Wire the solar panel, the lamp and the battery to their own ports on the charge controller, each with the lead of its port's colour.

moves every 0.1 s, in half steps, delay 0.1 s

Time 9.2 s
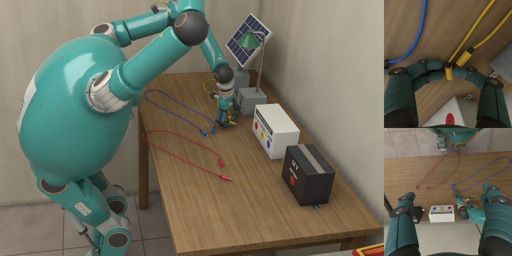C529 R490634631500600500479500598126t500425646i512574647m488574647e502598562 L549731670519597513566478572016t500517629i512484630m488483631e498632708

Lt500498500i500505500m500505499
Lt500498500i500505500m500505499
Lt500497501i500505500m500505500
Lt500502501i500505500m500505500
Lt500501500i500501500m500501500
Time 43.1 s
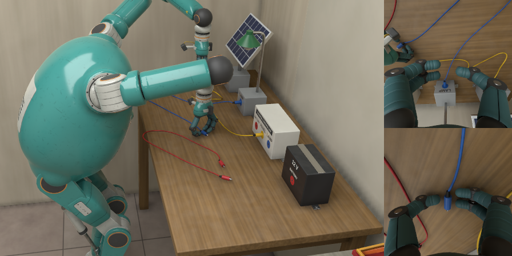C529 R521732647504600496571500570026t500478629i512521630m488521630e525638585 L516689695500600500490500600026t500522630i512479630m488479631e464617747

hold
Rt500505500m500495500
Rt500503500i500495500m500495500
Rt500503500i500495500m500495500
Ri500495500m500495500
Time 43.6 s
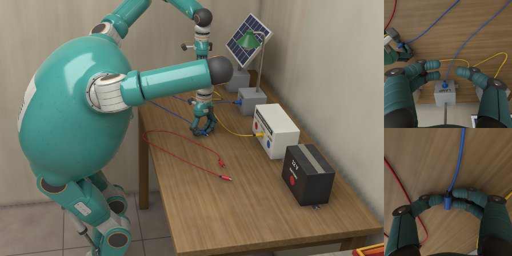C529 R521732647504600496571500570014t500483629i512515630m488514630e525638585 L516689695500600500490500600026t500522630i512479630m488479631e464617747

Rt500503500i500495500m500495500
Rt500501500i500495500m500499500
Rt500499500i500495500m500501500
Rt500503498i500498499m500497499
Rt500511493i500493495m500490495
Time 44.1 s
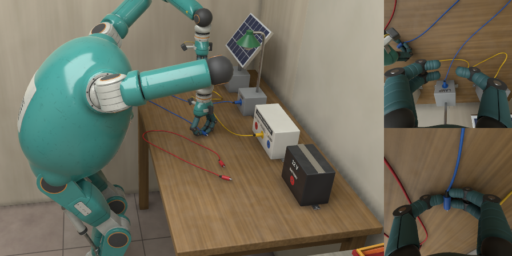C529 R521732647504600496571500570010t500484630i512509631m488512631e525637585 L516689695500600500490500600026t500522630i512479630m488479631e464617747

Rt500518488i500488491m500485491
Rt500519487i500485490m500483490
hold
hold
R500484500t500518488
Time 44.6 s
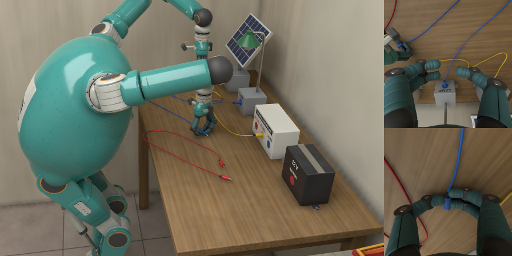C529 R521732647504600496571500570005t500487628i512508629m488510630e525638585 L516689695500600500490500600026t500522630i512479630m488479631e464617747

R502466497498498499500
R515440484498486499500
R531426467500472500500
R556442439498452499500
R574468414498434499500e492488405
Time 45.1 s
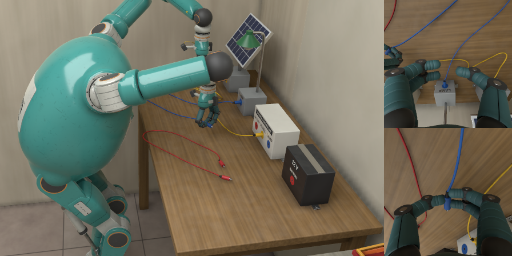C529 R525719642505600497560500580005t500487628i512508629m488510630e524632578 L516689695500600500490500600026t500522630i512479630m488479631e464617747

R583486404498424499500e490502401
R586490403499422497500e485506402
R588494404498422496500
R590498413498426496500
R592518442499444497500
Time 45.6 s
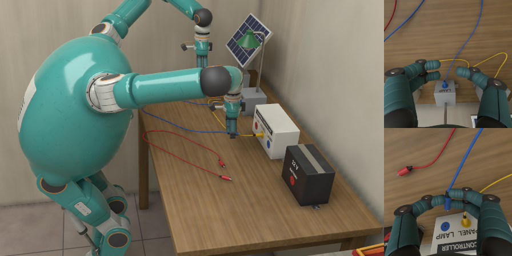C529 R548715617508600500495500600005t500487628i512508629m488510630e521632553 L516689695500600500490500600026t500522630i512479630m488479631e464617747

R587538472498464499500
R564540496498482499500
R539526506
R516512505e506504516
R503504502
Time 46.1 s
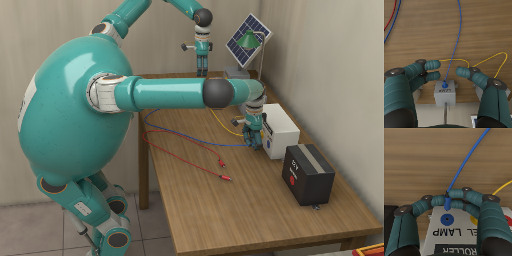C529 R565722612508600502473500596005t500487628i512508629m488510630e523640551 L516689695500600500490500600026t500522630i512479630m488479631e464617747

hold
hold
R507500500
R515500503501502498500
R521500504
R523500505501502498500
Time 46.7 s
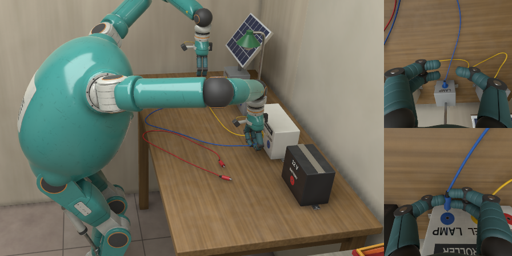C529 R566723612509600502473500596005t500487628i512508629m488510630e523640552 L516689695500600500490500600026t500522630i512479630m488479631e464617747

R521500504
R517500504
R515500503
R514500504
R512500503
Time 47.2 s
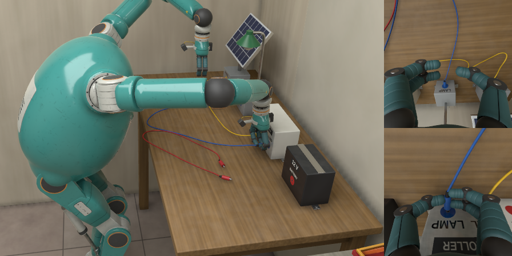C529 R572723613510600503474500597005t500487628i512508629m488510630e524642555 L516689695500600500490500600026t500522630i512479630m488479631e464617747

R515500503
R518500502
R519500503
R519498503
hold
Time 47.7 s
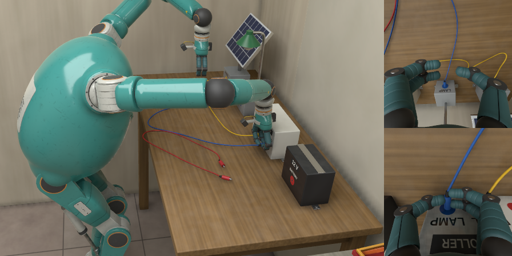C529 R574723614509600502474500597005t500487628i512508629m488510630e525643557 L516689695500600500490500600026t500522630i512479630m488479631e464617747

hold
hold
R503500499
R497500498
hold
hold
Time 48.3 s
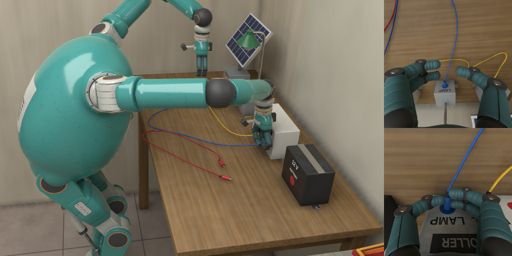C529 R574723614510599503474500597005t500487628i512508629m488510631e525643556 L516689695500600500490500600026t500522630i512479630m488479631e464617747

R498500499
hold
Ri500485491
Rt500512492i500491494m500489493
Rt500500499i500503499m500501498
Rt500491503i500512501m500510500
Rt500490503i500513501m500511500
Rt500490502i500511501m500510500
